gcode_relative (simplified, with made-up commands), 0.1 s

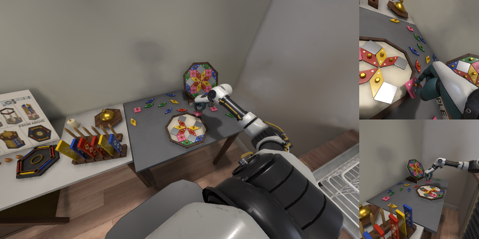R 475 -472 862, 3 1 -100, 91 40 3, 1, tips 15 34 124, 16 57 126, 7 44 63, -10 41 57, -22 41 51. Base. Camera 77 -49 1433, 53 -37 -76, -55 -84 2

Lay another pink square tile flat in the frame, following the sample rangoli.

G91 G1 X0.9 Y11.4 Z-4.5 A0.2 B-0.1 C-1.8 S0.1
M100 (middle) 0.1 1.1 -0.4
